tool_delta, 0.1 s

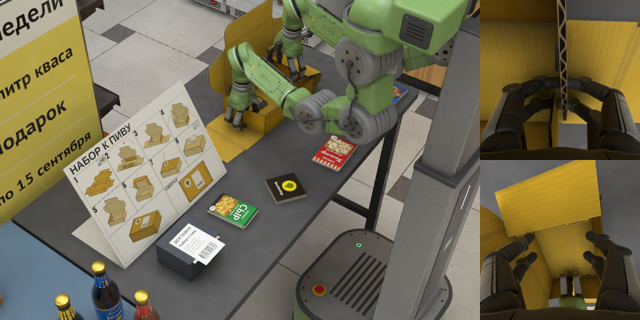R 144 1193 1621, -8 99 10, 58 12 -80, 81, tips 18 -48 147, 18 49 149, -18 48 147, -18 -48 147. L 10 1300 1487, -1 100 1, -65 1 -76, 0, tips 19 10 128, 18 -3 128, -18 -14 128, -18 0 128. Base. Camera 1298, 0 70 71, 100 0 0

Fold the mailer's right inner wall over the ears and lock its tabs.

R507499499496500528500t500501500i500500498m500500500r500501500 L503500516500501500500t500494499i500508497m500506498r500494496 B500500500
